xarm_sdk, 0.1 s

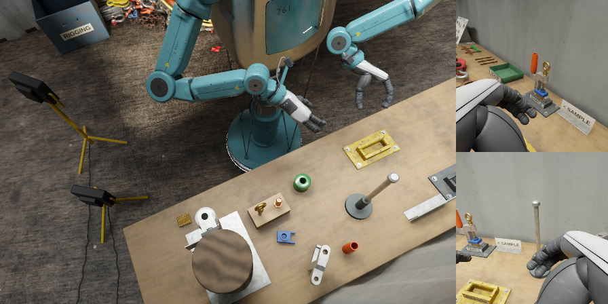R 380 -76 262, 7 70 -71, 100 -10 0, 61, tips 15 9 124, 21 84 126, 4 84 125. L 438 94 258, 65 -30 -70, -42 -91 0, 61, tips 15 -9 124, 21 -85 125, 4 -85 125. Base. Camera 722 -489 1050, -41 14 -90, 46 88 -8
right.set_servo_cartesian([380.0, -76.3, 261.7, 179.9, -44.9, 84.4])
right.set_gripper_position(539)
right.move_thumb(15.1, 8.5, 124.5)
right.move_index(21.3, 84.5, 125.6)
right.move_middle(4.2, 84.3, 125.2)
left.set_servo_cartesian([438.5, 94.3, 258.2, 179.7, -45.4, -24.4])
left.set_gripper_position(541)
left.move_thumb(14.7, -8.8, 124.4)
left.move_index(20.9, -84.6, 125.2)
left.move_middle(4.4, -85.2, 125.0)
base.move(0.0, 0.0, 0.0)

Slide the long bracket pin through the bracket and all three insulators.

right.set_servo_cartesian([380.3, -78.4, 261.1, 180.0, -45.0, 84.4])
right.set_gripper_position(542)
right.move_thumb(15.2, 8.6, 124.5)
right.move_index(21.4, 84.7, 125.6)
right.move_middle(4.2, 84.2, 125.1)
left.set_servo_cartesian([438.9, 92.3, 258.0, 179.9, -45.3, -24.5])
left.set_gripper_position(540)
left.move_thumb(14.8, -8.9, 124.4)
left.move_index(20.9, -84.5, 125.2)
left.move_middle(4.4, -85.6, 125.0)
base.move(-0.1, -0.3, 0.0)
